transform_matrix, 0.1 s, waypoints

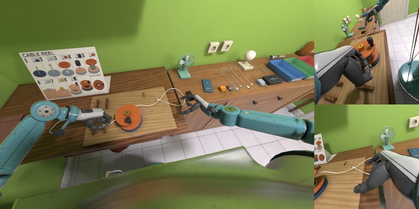R 411 -218 928, 23 79 -57, 96 -28 0, 58, tips 15 -3 124, 15 97 126, 7 43 74. L 367 195 927, -24 -14 -96, -51 86 0, 0, tips 16 -35 106, 19 -55 108, 6 -45 63. Base. Camera 118 -14 1414, 55 -11 -82, -20 -98 0
right matrix: 0.162 0.959 0.235 0.411 0.545 -0.285 0.788 -0.218 0.823 0.000 -0.569 0.928; gripper: 0.058; thumb: 0.015 -0.003 0.124; index: 0.015 0.097 0.126; middle: 0.007 0.043 0.074
left matrix: -0.823 -0.512 -0.245 0.367 -0.492 0.859 -0.144 0.195 0.284 0.002 -0.959 0.927; gripper: 0.000; thumb: 0.016 -0.035 0.106; index: 0.019 -0.055 0.108; middle: 0.006 -0.045 0.063
base: 0.000 0.000 0.000

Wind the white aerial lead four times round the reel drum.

right matrix: 0.179 0.950 0.257 0.409 0.543 -0.313 0.779 -0.225 0.820 0.000 -0.572 0.931; thumb: 0.016 -0.002 0.125; middle: 0.007 0.043 0.073
left matrix: -0.822 -0.510 -0.253 0.295 -0.489 0.860 -0.145 0.130 0.292 0.004 -0.956 0.927; gripper: 0.001; thumb: 0.018 -0.047 0.100; index: 0.022 -0.042 0.098
